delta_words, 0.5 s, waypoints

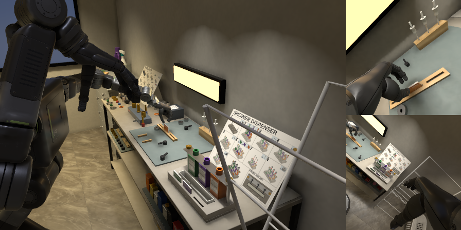R -152 187 560, 0 100 0, 84 0 55, 96, tips 15 -12 123, 21 106 124, 4 106 125, -13 107 122, -28 104 102. L -58 639 1500, 6 100 2, -90 6 -42, 19, tips 15 -30 125, 24 -64 125, 6 -63 125, -10 -40 66, -21 -39 59. Base. Camera 736, -1 37 93, 100 2 0

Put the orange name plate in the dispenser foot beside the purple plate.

R right 0t500500500 L down 32 tipnear 1 tipleft 1 close 1t500499500i500500501m500500500r500500500l501500499 B500500500
